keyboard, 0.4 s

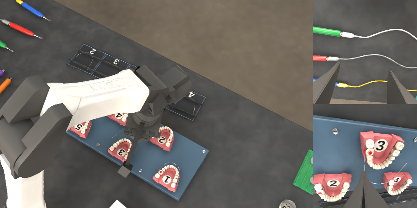R -11 885 461, -9 94 31, -98 -15 15, 0. L -496 818 874, 0 100 -2, -79 1 61, 75. Camera 931, 3 84 54, 100 -4 0

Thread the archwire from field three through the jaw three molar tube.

R> d5 f2 w2 e1 l1
